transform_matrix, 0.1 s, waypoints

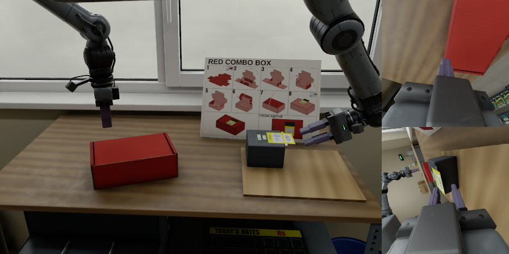R 272 -523 92, 30 86 -41, -14 -38 -91, 30. L 437 70 136, 0 -1 -100, -100 -2 0, 0. Base. Camera -593 51 561, 89 -21 -41, -24 -97 -1
right matrix: 0.944 -0.136 0.301 0.272 -0.330 -0.384 0.862 -0.523 -0.002 -0.913 -0.407 0.092; gripper: 0.030
left matrix: 0.015 -1.000 0.000 0.437 -1.000 -0.015 -0.006 0.070 0.006 0.001 -1.000 0.136; gripper: 0.000
base: 0.000 0.000 0.000

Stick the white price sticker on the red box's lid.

right matrix: 0.940 -0.139 0.310 0.278 -0.340 -0.390 0.856 -0.506 0.002 -0.910 -0.414 0.091
left matrix: 0.015 -1.000 0.000 0.438 -1.000 -0.015 -0.005 0.070 0.005 0.000 -1.000 0.136
base: 0.000 0.000 0.001
